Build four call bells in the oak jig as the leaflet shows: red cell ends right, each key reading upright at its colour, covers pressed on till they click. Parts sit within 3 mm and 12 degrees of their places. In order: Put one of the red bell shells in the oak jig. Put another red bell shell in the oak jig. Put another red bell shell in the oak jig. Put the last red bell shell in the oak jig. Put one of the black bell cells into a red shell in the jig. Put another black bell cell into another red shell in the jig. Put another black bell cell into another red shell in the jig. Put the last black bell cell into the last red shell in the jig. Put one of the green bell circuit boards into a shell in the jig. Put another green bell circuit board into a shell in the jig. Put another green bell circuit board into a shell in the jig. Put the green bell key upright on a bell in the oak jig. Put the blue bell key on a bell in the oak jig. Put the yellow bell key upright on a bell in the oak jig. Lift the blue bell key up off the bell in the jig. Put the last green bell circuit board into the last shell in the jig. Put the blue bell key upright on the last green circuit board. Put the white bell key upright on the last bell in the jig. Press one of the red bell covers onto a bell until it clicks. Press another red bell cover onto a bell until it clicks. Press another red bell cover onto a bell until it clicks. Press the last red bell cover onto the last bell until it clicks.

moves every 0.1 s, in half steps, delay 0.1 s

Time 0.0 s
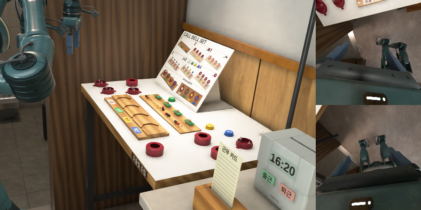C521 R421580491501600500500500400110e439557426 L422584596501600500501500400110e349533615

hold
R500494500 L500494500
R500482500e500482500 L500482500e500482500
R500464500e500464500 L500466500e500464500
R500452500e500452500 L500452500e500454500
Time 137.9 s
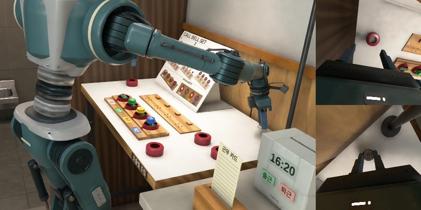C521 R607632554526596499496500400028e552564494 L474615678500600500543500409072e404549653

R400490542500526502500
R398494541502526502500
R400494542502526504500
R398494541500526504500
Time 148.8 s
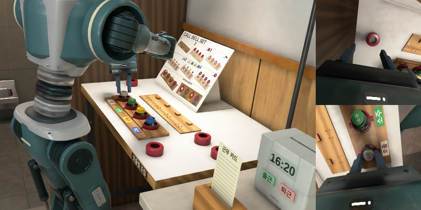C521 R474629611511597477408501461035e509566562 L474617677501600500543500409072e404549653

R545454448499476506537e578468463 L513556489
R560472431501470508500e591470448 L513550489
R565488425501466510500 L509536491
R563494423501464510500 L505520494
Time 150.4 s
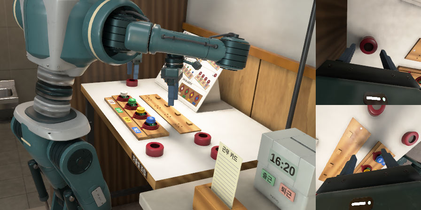C521 R524615551504600491481492402072e554552489 L477630675501600500543500409072e408556651

R565494425504464504500
R565494425504464504500
R565494423504464504500
R565494423504464502500
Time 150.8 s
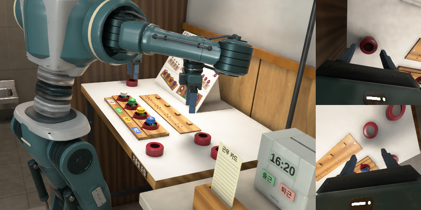C521 R538614534503600496508495400072e548549464 L477630675501600500543500410072e408556651

R565496423504464502500
R565500423504466502500
R565506425504470502500
R554514438502480500500
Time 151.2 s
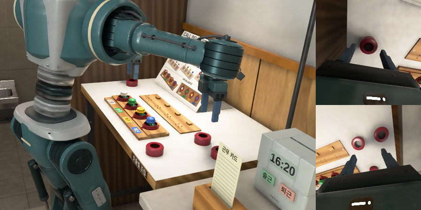C521 R552613517501600499533499406072e537546446 L477630674501600500543500410072e408556651

R538518455500490500500
R520514476
R509508491
R502504498
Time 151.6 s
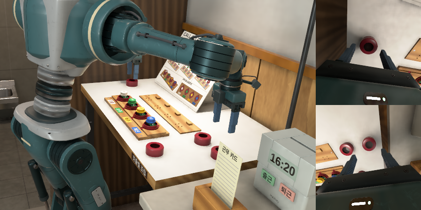C521 R561616507500600500542500409072e532545440 L477630674500600500543500410072e408556651

hold
R500500500
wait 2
L500518498
L498534498
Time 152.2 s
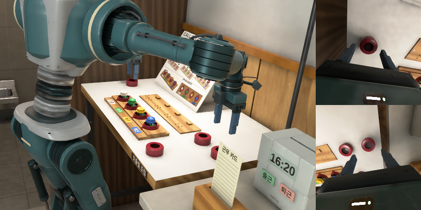C521 R561616507500600500542500409072e532545440 L477630674500600500543500410072e408556651

L498538498
L500532500
L500524498
L500516500500500500477
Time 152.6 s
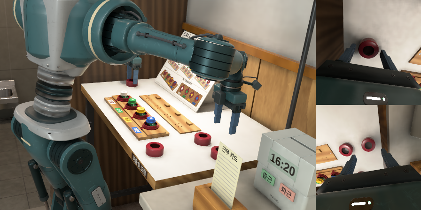C521 R561616507500600500542500409072e532545440 L477638674500600500543500410072e409560651

L500510500
hold
L500502500
hold
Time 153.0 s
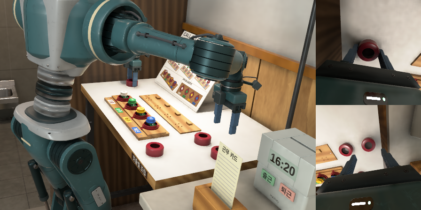C521 R561616507500600500542500409072e532545440 L477640674500600500543500410059e410561650

hold
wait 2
L500474496
L499450488e485468509
L496446455
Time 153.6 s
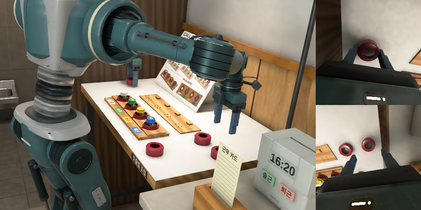C521 R561616507500600500542500409072e532545440 L477636674500600500543500410058e409560651

L495456421
L493468401
L493476399
L491480395
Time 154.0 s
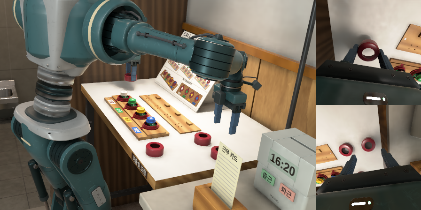C521 R561616507500600500542500409072e532545440 L476628656501600501543500410058e403554652

L493482393e498488502
L493482395
L493482395
L493488397
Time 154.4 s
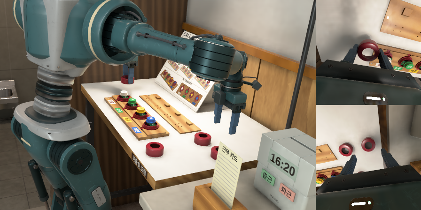C521 R561616507500600500542500409072e532545440 L474624634500600501543500410058e403552653

L493496401
L495508419
L497516442
L497514466
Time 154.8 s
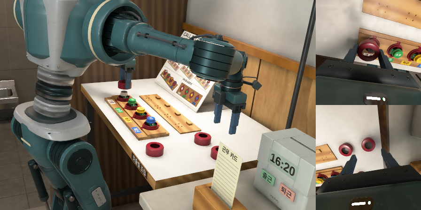C521 R561616507500600500542500409072e532545440 L472624614500600501543500410058e408554652

L499508486
L500502496
hold
hold
hold
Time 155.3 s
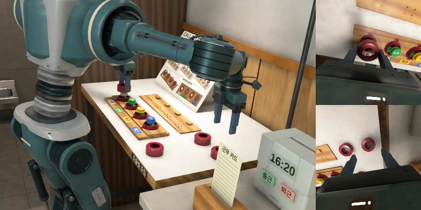C521 R561616507500600500542500409072e532545440 L472625611500600500543500410058e410556651

hold
L500520500
L500540500e504516496
L498542500e504514496
L500530500
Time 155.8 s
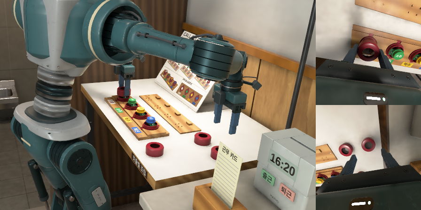C521 R561616507500600500542500409072e532545440 L472631611500600500543500410058e411557651

L500524500
L500520500
L500514500
L500512500
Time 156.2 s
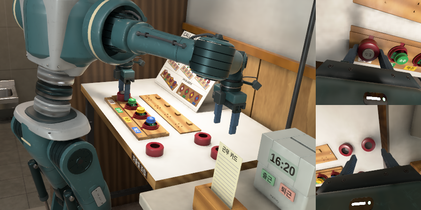C521 R561616507500600500542500409072e532544440 L472635611500600500543500410058e411560650

hold
hold
L500512500500500500515
L500512500500500500509
L500510500
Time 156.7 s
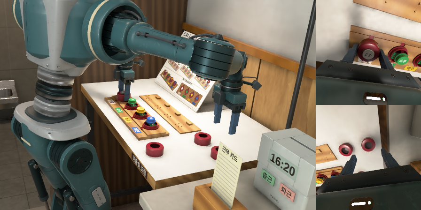C521 R561616507500600500542500409072e532544440 L472636611500600500543500410065e411560650

hold
hold
hold
hold
R500518500 L500478500
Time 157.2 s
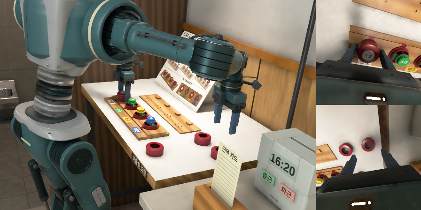C521 R561616507500600500542500409072e532544440 L472636611500600500543500410067e411560650

R500536500 L500452500
R500550500 L500432500
R500556500 L500422500
R500550498 L500430500
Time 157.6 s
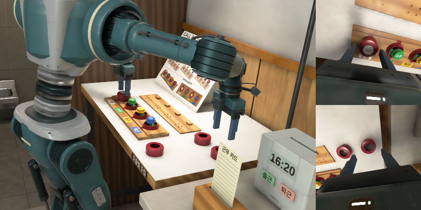C521 R561621507500600500542500409072e534545441 L472630611500600500543500410067e410556651

R500536500 L500448500e498470504
R500520500 L500472500500500500500e500480502
R500508500 L500488500e502490500
R500502500
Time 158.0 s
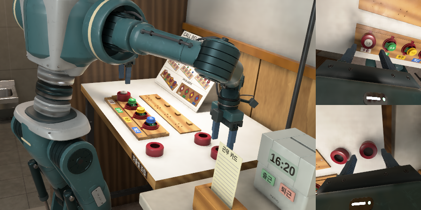C521 R561631507500600500542500409072e535546443 L472616611500600500543500409067e410550652

hold
hold
L500500500
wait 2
R500516500
R498532500
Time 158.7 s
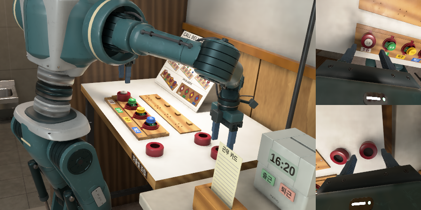C521 R561631507501600500542500409072e535547443 L472616611500600500543500410067e410550652

R498538500
R500534500
R500524500
R500516500500500500476
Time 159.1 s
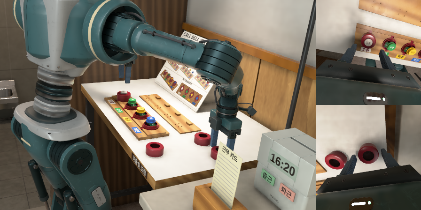C521 R561638507500600500542500409072e537548446 L472616611500600500543500410067e410550652

R500508500
R500504500
hold
hold
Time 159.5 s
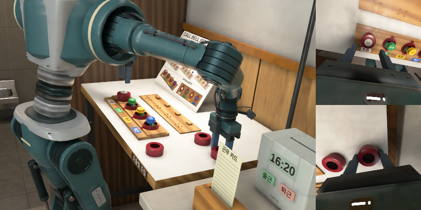C521 R561641507501600500542500409058e538549446 L472616611500600500543500410067e410550652

hold
hold
R498476502
R492454505
R468448521
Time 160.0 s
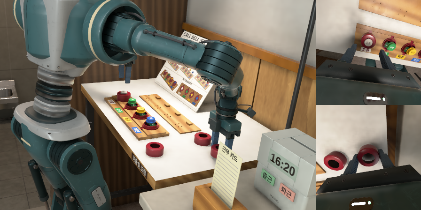C521 R561637507501600500542500409058e537548446 L472616611500600500543500410067e410550652

R440456541
R425468552
R419480555e525506530
R417484555500500500500e531506541
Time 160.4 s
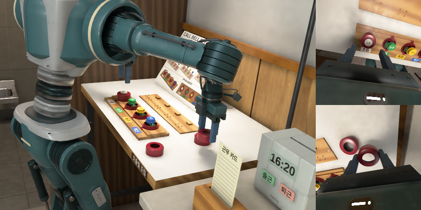C521 R547629516501600500542500409058e537548446 L472616611500600500543500410067e410550652

R417484557
R417484555
R417484557
R417484557
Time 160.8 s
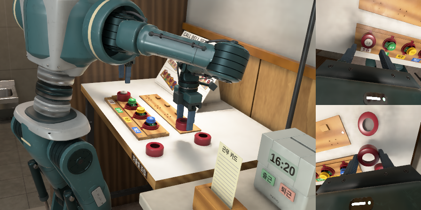C521 R530626529501600500542500409058e544550457 L472616611500600500543500410067e410550652

R417484557
R419492555e529520605
R423500552
R438510543
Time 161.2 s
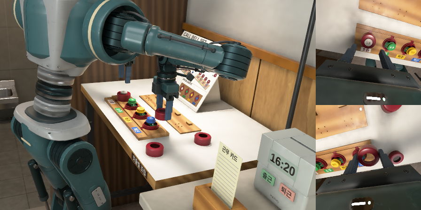C521 R512623541501600500542500409058e552555477 L472615611500600500543500410067e410550652

R455516530
R477512516
R489506507
hold
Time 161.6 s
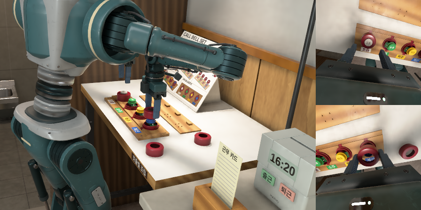C521 R504626547501600500542500409058e553560492 L472616611500600500543500410067e410550652

hold
hold
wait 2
R500520500
R500540500
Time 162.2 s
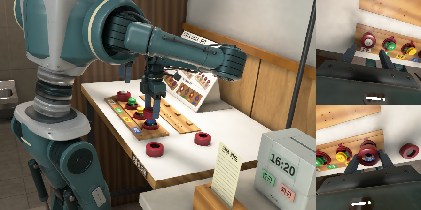C521 R504626547501600501542500409058e553560492 L472616611500600500543500410067e410550652

R500542498
R500530500
R500524500
R500520500
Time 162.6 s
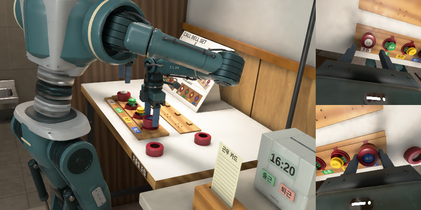C521 R504634547501600500542500409058e552564492 L472616611500600500543500410067e410550652

R500514500
R500512500
hold
hold
R500512500500500500514
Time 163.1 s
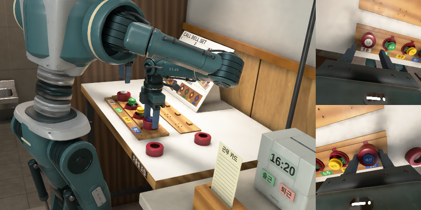C521 R504636547501600500542500409058e552565492 L472616611500600500543500410067e410550652

R500512500500500500509
hold
hold
hold
